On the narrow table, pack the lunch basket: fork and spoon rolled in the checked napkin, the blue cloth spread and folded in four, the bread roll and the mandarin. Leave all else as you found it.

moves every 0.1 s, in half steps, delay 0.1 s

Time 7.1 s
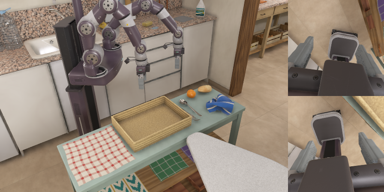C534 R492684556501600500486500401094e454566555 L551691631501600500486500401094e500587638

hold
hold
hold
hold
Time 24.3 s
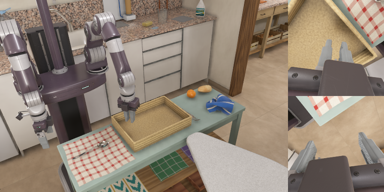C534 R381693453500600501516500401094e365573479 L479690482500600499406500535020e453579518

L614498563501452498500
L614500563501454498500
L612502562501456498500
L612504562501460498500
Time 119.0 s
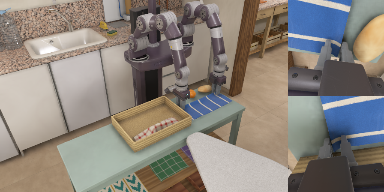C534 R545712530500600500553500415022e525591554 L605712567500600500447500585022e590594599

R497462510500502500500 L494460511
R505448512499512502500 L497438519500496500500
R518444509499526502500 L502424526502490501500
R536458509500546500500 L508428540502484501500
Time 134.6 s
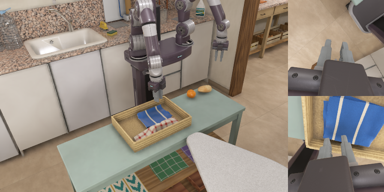C534 R515688523504600504441506419023e498575557 L617676612500600501405500531022e584564638

R595492574495454506500
R596500576497450501500
R596504576500448500500
R597504577503446499500
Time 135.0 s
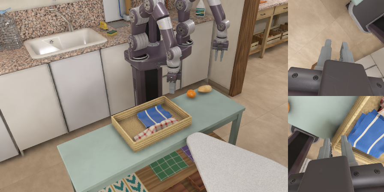C534 R539687541499600499479499402023e514572571 L617676612500600501405500531022e584564638

R599506578503444499500
R598506576501446498500
R595510574502450496500
R592512570504456497500
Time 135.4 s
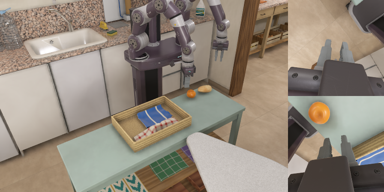C534 R561689557499600499519499402023e526575579 L617676612500600501405500531022e584564638

R586516565503462499500
R583518561503468499500
R581520557502472496500
R573518551502474496500
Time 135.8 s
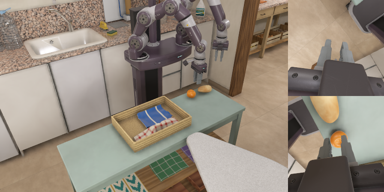C534 R579693571499600499543500410023e538581585 L617677612500600500405500531022e584564638

R554514539501480498500
R534508526501488498500
R516504513
R503502504501498498500
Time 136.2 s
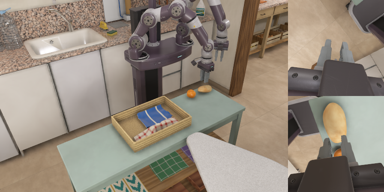C534 R588695577499600499552499415023e543585588 L617677612500600500405500531022e584564638

hold
R497498501
hold
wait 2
R496498498
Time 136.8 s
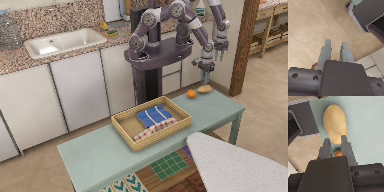C534 R588695577500600499553500415023e543586589 L617677612500600500405500531022e584564638

hold
hold
hold
R499502502500500500540
R499506502500500500540
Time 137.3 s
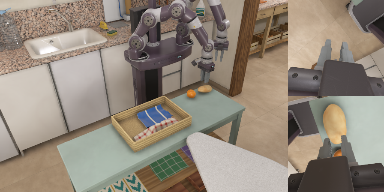C534 R588696577500600499553500415023e543586588 L617677612500600500405500531022e584564638

R502512501500500500540
R505516503502500501516
R506522505
R504526505501500498500
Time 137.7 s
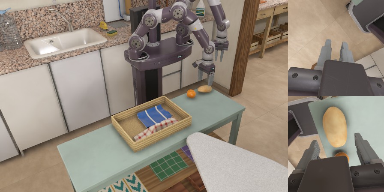C534 R590699577499600500553501415078e545588588 L617677612500600500405500531022e584564638

R502534501
R500538500
R499542502
R499542502
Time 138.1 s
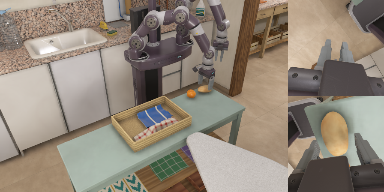C534 R590709578499600501553501415078e549595587 L617677612500600500405500531022e584564638

R497532501
R497520501
hold
R497500501
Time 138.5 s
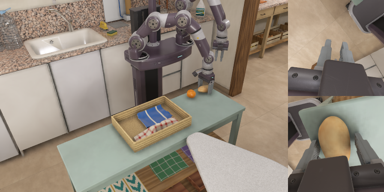C534 R590714578499600501553501415078e551599587 L617677612500600500405500531022e584564638

hold
hold
R498498499500500500497
R498498499500500500497
R497498501500500500497
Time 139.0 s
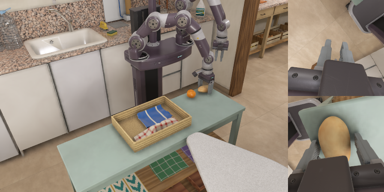C534 R591714578500600501553501415075e551599587 L617677612500600500405500531022e584564638

hold
R497498501500500500497
hold
R497498501500500500497
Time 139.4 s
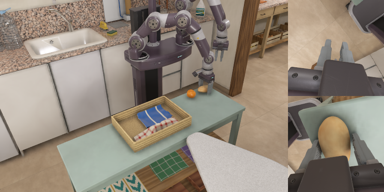C534 R591714578499600501553501415069e551599587 L617677612500600500405500531022e584564638

hold
R496498500498500499497
hold
R497498501501500498497
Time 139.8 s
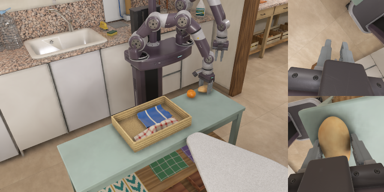C534 R590714578499600500553500415063e551599587 L617677612500600500405500531022e584564638

hold
R498498499500500500497
hold
R497498501500500500497
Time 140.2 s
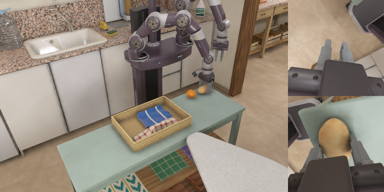C534 R590714578500600500553500415057e551599587 L617677612500600500405500531022e584564638

hold
R497498501500500500497
R497498501500500500497
R497498501500500500497
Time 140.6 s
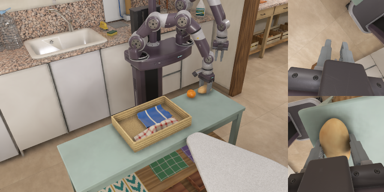C534 R590714578499600500553501415054e551599587 L617677612500600500405500531022e584564638

R497498501500500500497
R497498501500500500497
R497498501501500498497
R498494499499500497497
R498488499498500499497
R496474500500500500497
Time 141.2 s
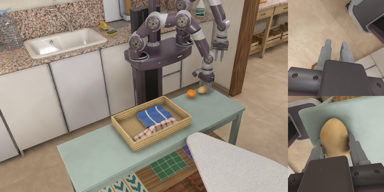C534 R590714578500600500553500415052e551599587 L617677612500600500405500531022e584564638

R490460497500500500497
R480446490500500500497
R467438481500500500497
R448440466500500500497
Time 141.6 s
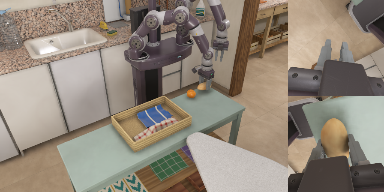C534 R589706577500600500553500415050e547592587 L617677612500600500405500531022e584564638

R427446453500500500497
R414452444500500500497
R405460440499500502497
R399470434499500502497
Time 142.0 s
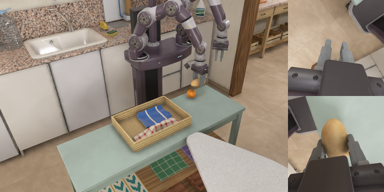C534 R572692565501600500553499415048e531578581 L617677612500600500405500531022e584564638

R395480432499500502497
R392488431499500502497
R391494428
R391498428
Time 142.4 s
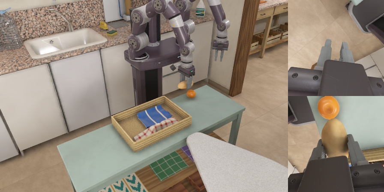C534 R552689552501600500553499415047e520573576 L617677612500600500405500531022e584564638

R390498430
R390498430499500502500
R391498428
R391498428
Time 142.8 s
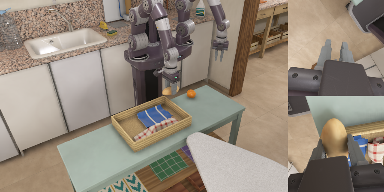C534 R528688536502600500553500415047e507572568 L617676612500600500405500531022e584564638

R391498428
R393498429
R395500430
R398506432
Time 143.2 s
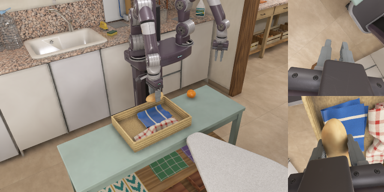C534 R505688520502600500553500415047e495573559 L617676612500600500405500531022e584564638

R402510433
R406514438
R412520443
R429532454
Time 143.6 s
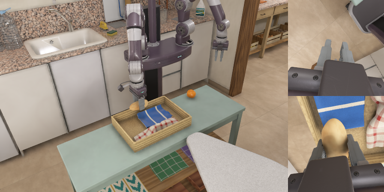C534 R483691505501600501553500415047e484579550 L617676612500600500405500531022e584564638

R448548466
R468558479
R483562489
R493554496
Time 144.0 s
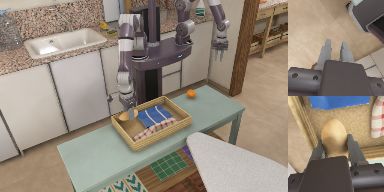C534 R471703497501600501553500415047e477592540 L617676612500600500405500531022e584564638

R498544499
R499530502
R499518502498500499500
R500508504
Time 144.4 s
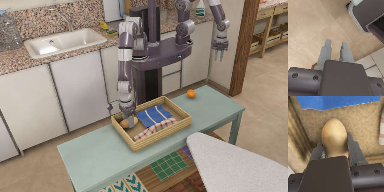C534 R470711496500600500553500415047e477597537 L617676612500600500405500531022e584564638

hold
hold
hold
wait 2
R503496504
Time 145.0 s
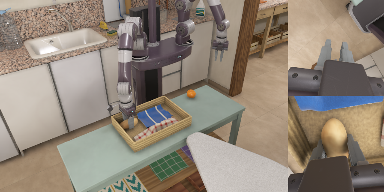C534 R470712497501600500553499415047e476598537 L617676612500600501405500531022e584564638

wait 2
R499498502
hold
R499498502500500500522
hold
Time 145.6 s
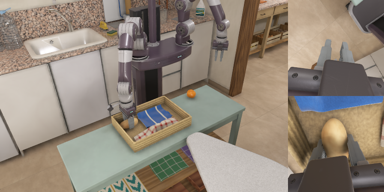C534 R471712497501600500553499415049e476598537 L617676612500600501405500531022e584564638

hold
hold
R501492503
R501480503
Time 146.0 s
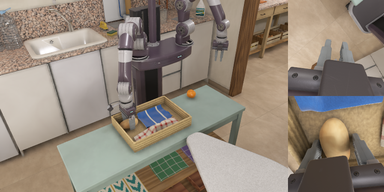C534 R471712497501600500553500415069e476597537 L617676612500600501405500531022e584564638

R501464503
R503446504
R512434511502504501500
R528432524502512501500
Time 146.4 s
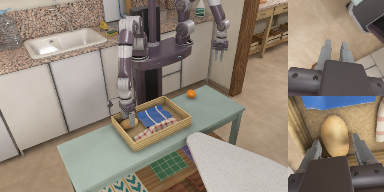C534 R471703497501600500552499415069e478589542 L617676612500600501405500531022e584564638

R548440538502520501500
R569452554502526501500
R586466565500534500500
R596482572500540500500
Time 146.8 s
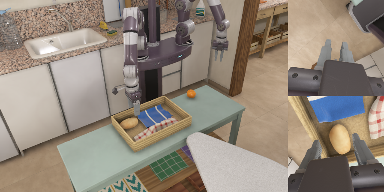C534 R481692504500600500541500409069e484581549 L617676612500600501405500531022e584564638

R601494575503542499500
R604500577503544499500
R604502577501546498500
R604502577501546498500
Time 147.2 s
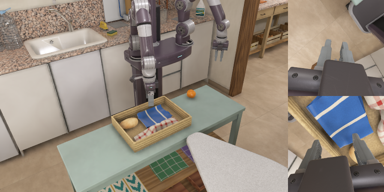C534 R506690522499600500505500400069e499574561 L617676612500600501405500531022e584564638

R604502578501544498500
R604502578501544498500
R604502578503544499500
R604504574501542498500
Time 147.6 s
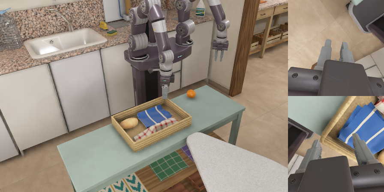C534 R526690536499600499476499403069e508573567 L617676612500600501405500531022e584564638

R598508571501536498500
R593514568502530496500
R588516561502524496500
R581516557501522498500
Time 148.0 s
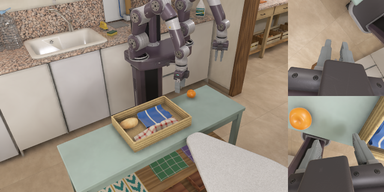C534 R551693553499600499448499414069e524576576 L617676612500600501405500531022e584564638

R566514550501518498500
R547510536502512496500
R527506521502506496500
hold
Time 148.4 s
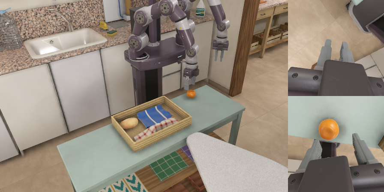C534 R564695562499600499439499421069e531579580 L617677612500600500405500531022e584564638

hold
hold
hold
hold
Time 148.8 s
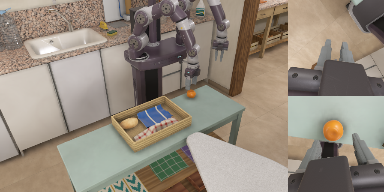C534 R565696563500600500439500421069e531579580 L617677612500600500405500531022e584564638

R497500501
hold
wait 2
R499508502500502500505
R503520504
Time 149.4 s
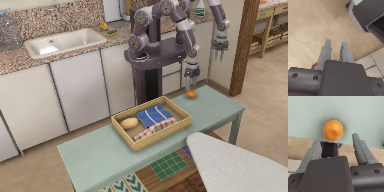C534 R565697563500600500438500421074e531580579 L617676612500600500405500531022e584564638

R504536505
R504550505500500500500
R503554504
R500552500
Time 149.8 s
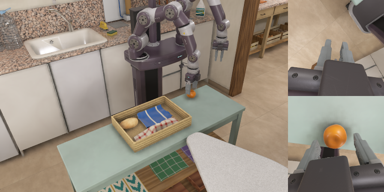C534 R566706563499600500438500422074e536585578 L617677612500600500405500531022e584564638

R497540501
R499524502
R499510502
hold
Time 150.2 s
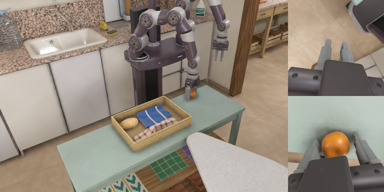C534 R566714563500600500438500422074e540592576 L617677612500600500405500531022e584564638

R497498501
hold
R497498501500500500497
R497498501500500500497
hold
R497498501500500500497
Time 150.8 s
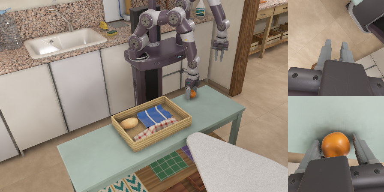C534 R566714563500600500438500422071e540592576 L617677612500600500405500531022e584564638

hold
R497498501500500500497
hold
R497498501500500500497
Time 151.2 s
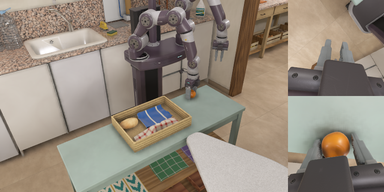C534 R566713563499600500438500422065e540592576 L617677612500600500405500531022e584564638

hold
R500500500500500500497
hold
R497498501500500500497
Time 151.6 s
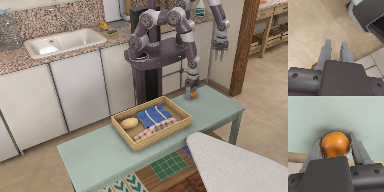C534 R566714563499600500438500422059e540592576 L617677612500600500405500531022e584564638

hold
R497498501501500498497
hold
R497498501498500499497
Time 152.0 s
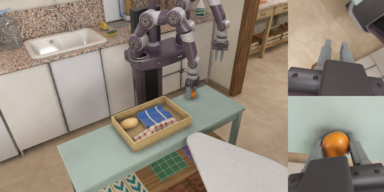C534 R566713563500600501438500422054e540592576 L617677612500600500405500531022e584564638

hold
R499498502500500500497
R499498502500500500497
R497498501500500500497
